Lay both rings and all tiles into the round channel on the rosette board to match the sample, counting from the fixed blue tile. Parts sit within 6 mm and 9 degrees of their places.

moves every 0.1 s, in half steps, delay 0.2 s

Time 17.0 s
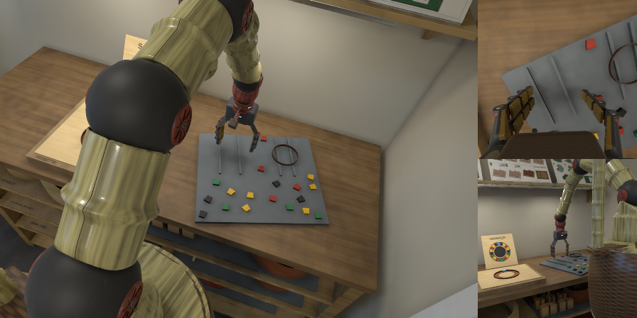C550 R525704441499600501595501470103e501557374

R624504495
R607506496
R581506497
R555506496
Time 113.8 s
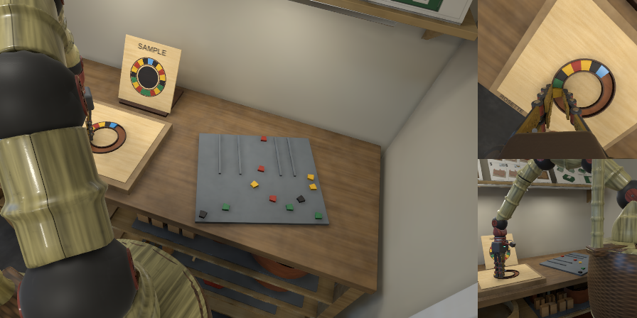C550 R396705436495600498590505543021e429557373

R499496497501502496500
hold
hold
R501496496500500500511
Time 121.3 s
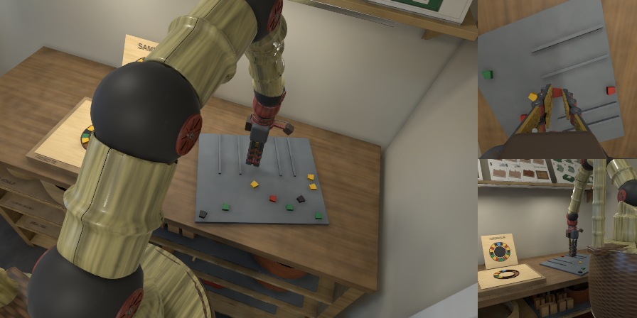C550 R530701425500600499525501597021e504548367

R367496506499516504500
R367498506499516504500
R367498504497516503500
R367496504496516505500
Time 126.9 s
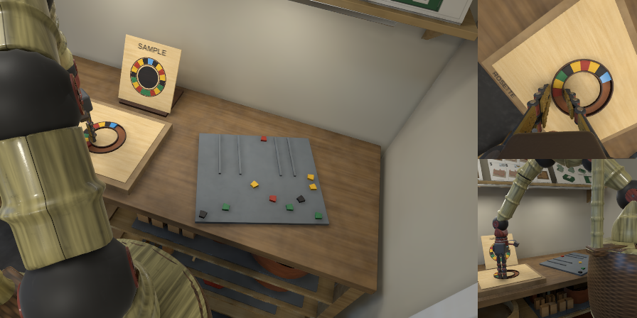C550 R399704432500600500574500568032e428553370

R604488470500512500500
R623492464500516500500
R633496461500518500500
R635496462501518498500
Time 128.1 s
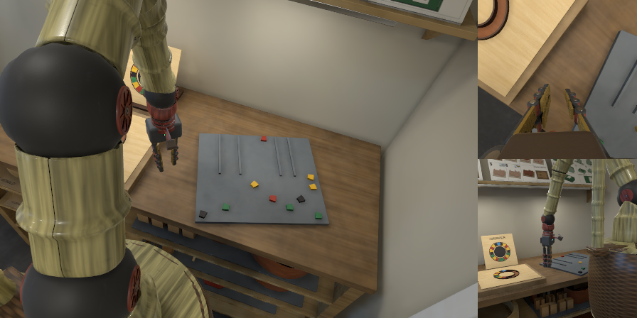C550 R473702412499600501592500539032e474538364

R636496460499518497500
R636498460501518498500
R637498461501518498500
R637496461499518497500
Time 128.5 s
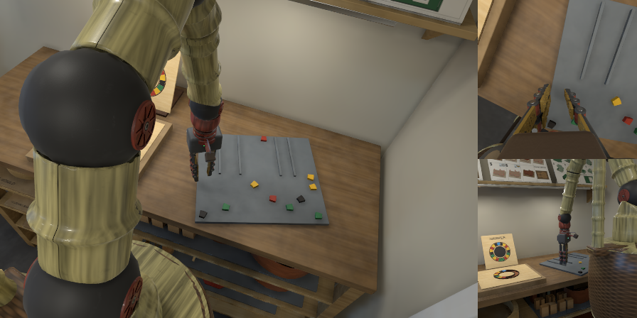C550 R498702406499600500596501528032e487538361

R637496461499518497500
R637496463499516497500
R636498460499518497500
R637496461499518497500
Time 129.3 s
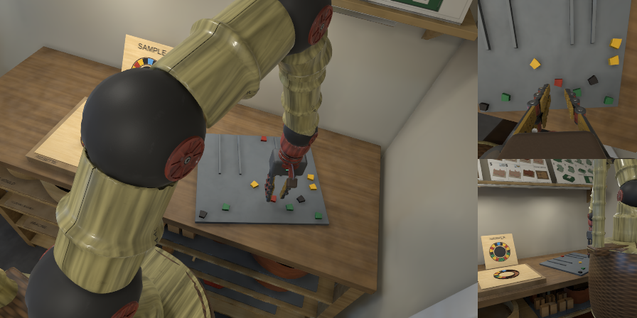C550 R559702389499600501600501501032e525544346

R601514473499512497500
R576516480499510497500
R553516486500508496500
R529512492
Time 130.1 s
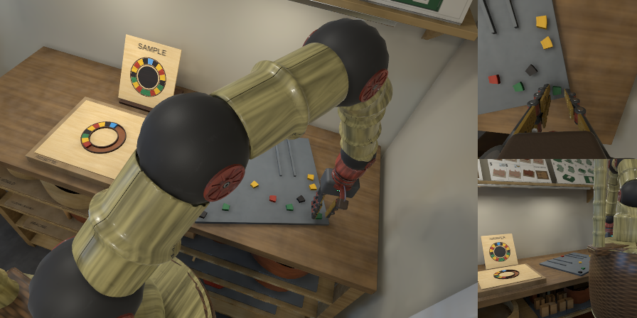C550 R589708381499600500599501487032e540554341

hold
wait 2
R494496500
R493496502
hold
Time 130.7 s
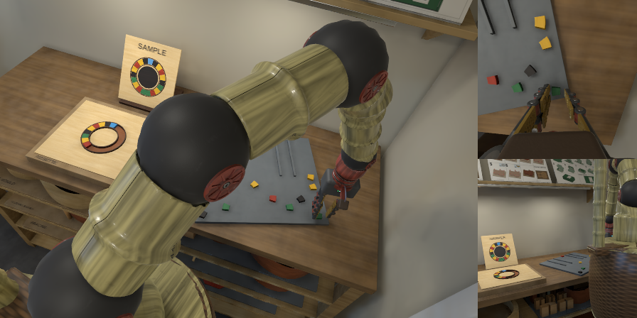C550 R589708381500600500599500487032e540554342

hold
hold
R496502499
R494508500499502497500
R494512500
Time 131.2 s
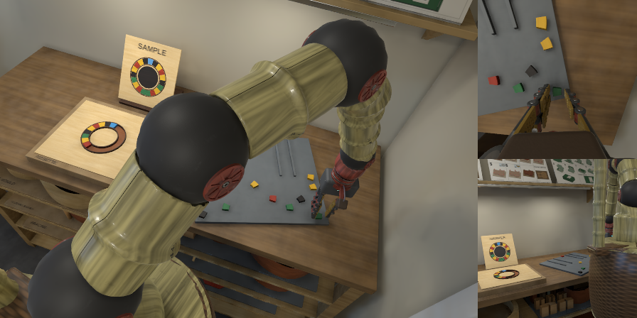C550 R589708382500600500599500487032e540554342

R494512500
R496506499
hold
Re513504510
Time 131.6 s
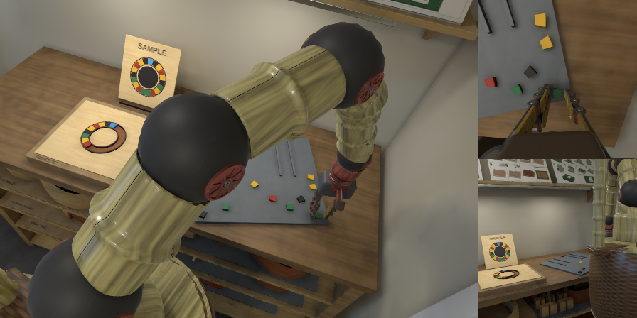C550 R588711382501600500599499486032e540556343

hold
hold
R496498499500500500486
hold
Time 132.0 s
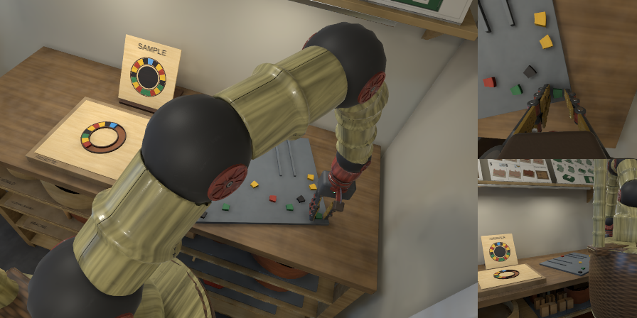C550 R588711382501600500599499486032e540556343

R496496499
hold
hold
hold
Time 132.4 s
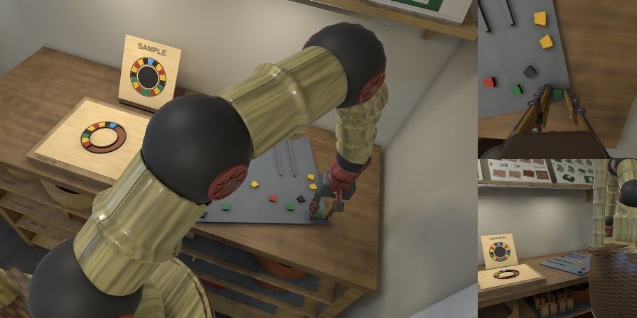C550 R588711382500600500599499486032e540556343

hold
hold
R498496499500500500496
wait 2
R496486499
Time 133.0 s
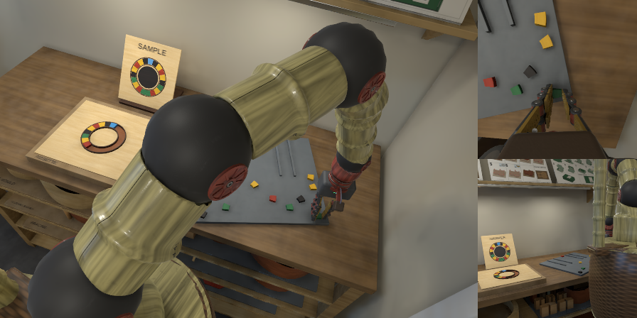C550 R588711382500600500599500486021e541556343

R493474502
R479458505500496500500
R458452509500492500500
R426456519499486502500
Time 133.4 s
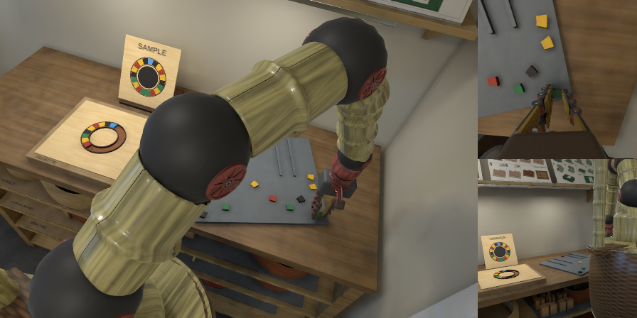C550 R587707382500600500599500487021e538552343

R397468527497482501500
R378482532497478501500
R369492533497474503500
R367498532499474504500
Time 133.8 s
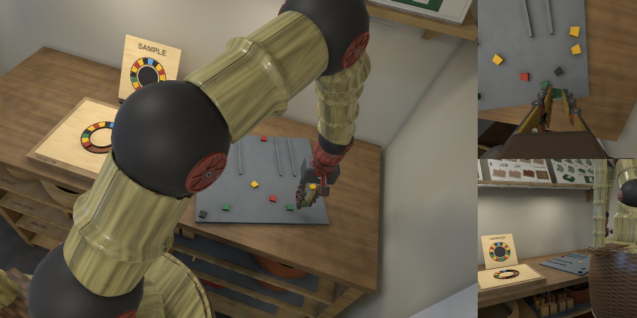C550 R571701386501600499600499498021e530545344

R367498534499474504500
R367496534499474504500
R367498532499474504500
R367498532500476504500
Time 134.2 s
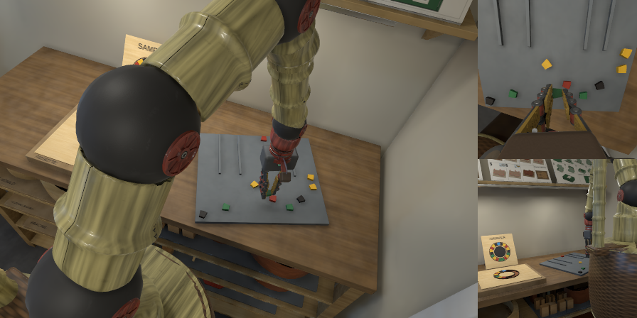C550 R543700394500600497599500517021e515540351

R367498534500476504500
R367496534499474504500
R369498533499474504500
R369498533500474506500
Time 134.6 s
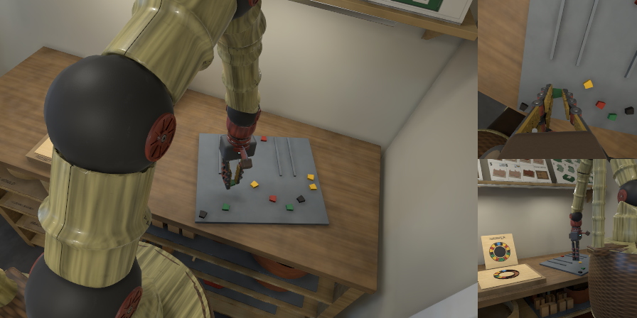C550 R515700401500600496594502534021e499537358

R369498533500476506500
R369496533500476506500
R367498532500474504500
R367498532500474504500
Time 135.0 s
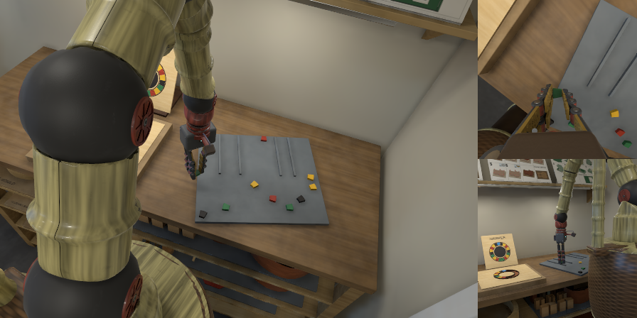C550 R483700409499600495585504553021e478538364

R367496532498474506500
R369496535500474506500
R369496535500474506500
R369496535500476506500
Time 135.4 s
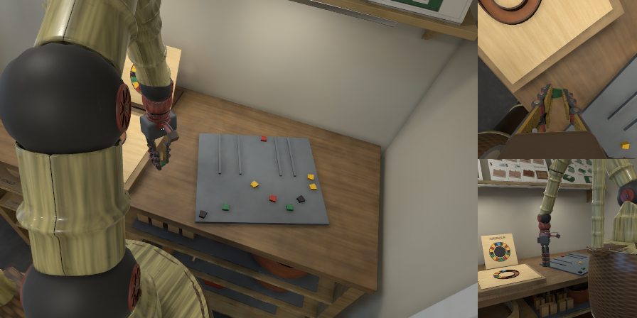C550 R455700416498600493573506568021e461540367

R369496533500476506500
R370498531500474506500
R374498533500476504500
R386502529500478504500
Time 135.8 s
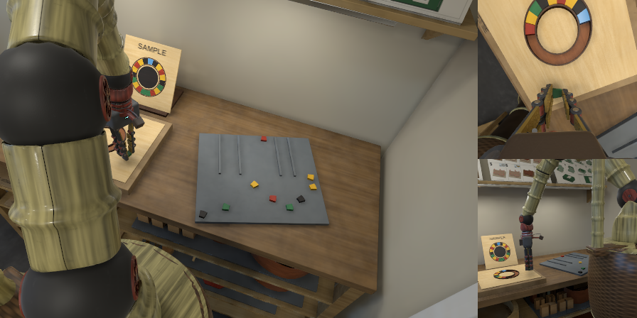C550 R431700422497600492561508579021e449543369

R402502526500482504500
R426502519500486504500
R448500512500490504500
R472500506500494504500
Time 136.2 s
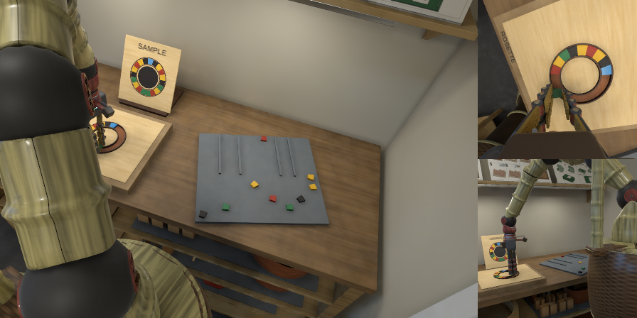C550 R406702428497600491547510588021e433551371

R489500502
hold
hold
hold
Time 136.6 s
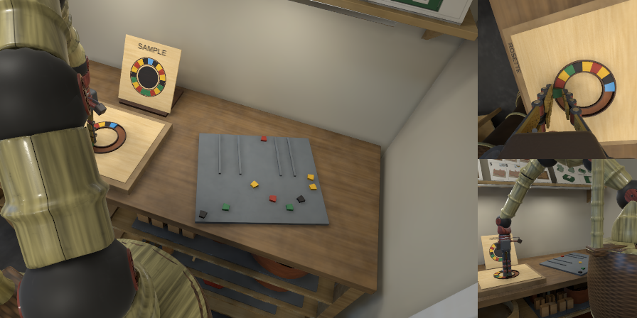C550 R402702430495599491545511589021e431553372

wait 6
R504496495
hold
hold
hold
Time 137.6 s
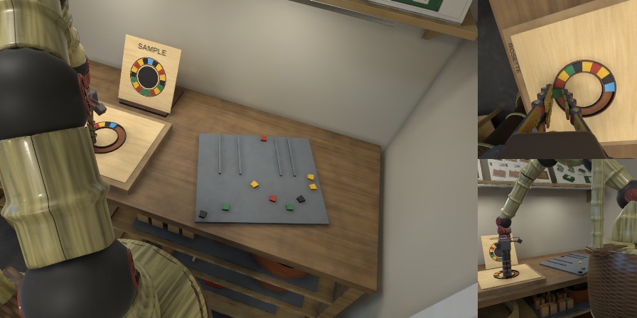C550 R402702430495599491545511589021e432553372

R501500496501498498500
R501506496
R500506496
R501504498502500501500
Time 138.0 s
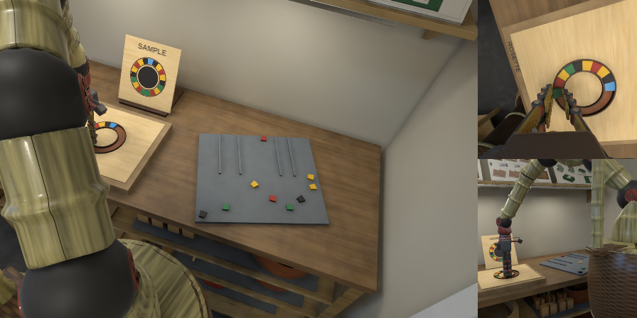C550 R403703429496599491544510589021e431553372

R502502501
R504500501
R502498501506504496500
R499498497511504494500
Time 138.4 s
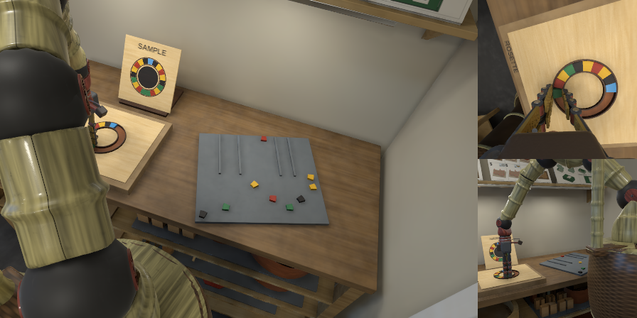C550 R403705430496600491544510589021e431555372

R498498495514504492500
R498498495511504494500
hold
R499498497503500499500
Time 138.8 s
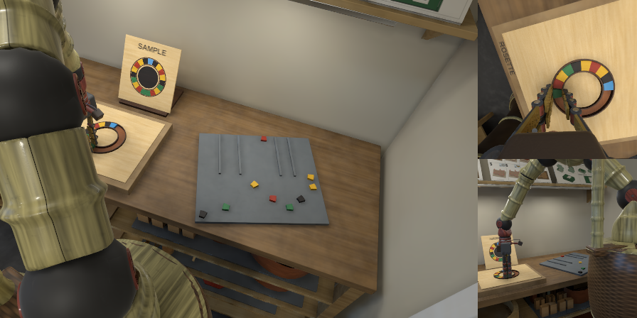C550 R402705430500600499547501588021e430553370

hold
R501496496
hold
hold
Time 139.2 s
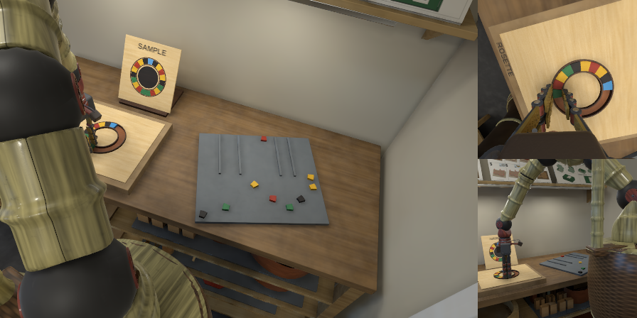C550 R402705430501600500547499588021e428553369

R499496497500500500511
Re493502512
R501496496
R501496496
hold
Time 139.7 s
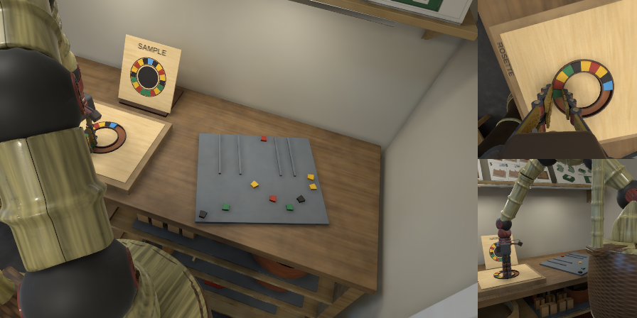C550 R402705430501600500547499588021e428552370

hold
hold
hold
hold
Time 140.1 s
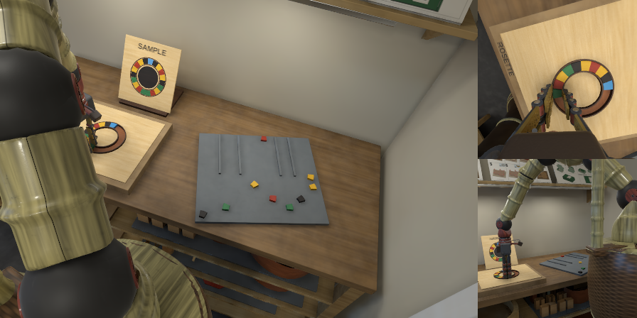C550 R402705430501600500547499588024e428552370

hold
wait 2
R501492496
R506488496500502500500
R519486490500506500500
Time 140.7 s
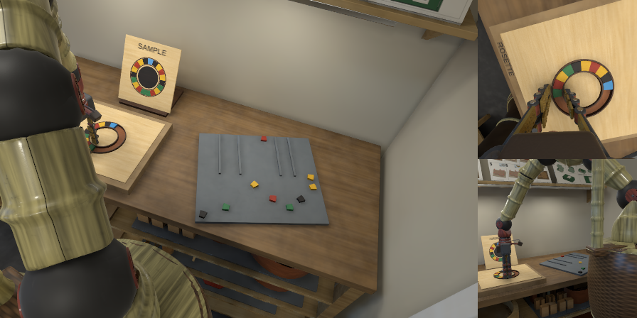C550 R402705430501600500547499588032e428552370

R540484481502512501500
R570486469502522501500
R598488458500532500500
R618492451500538500500
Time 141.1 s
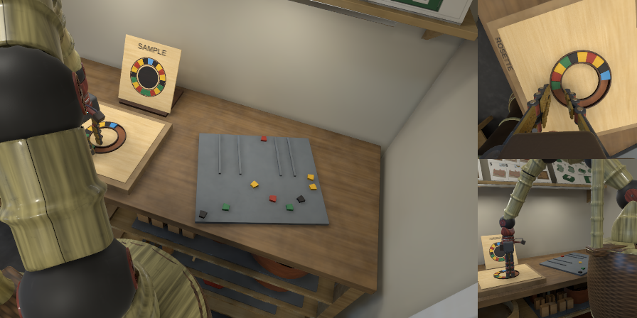C550 R410703426501600501555499584032e433547368

R626494446500540500500
R629496445500542500500
R629498445498542499500
R629498445498542499500
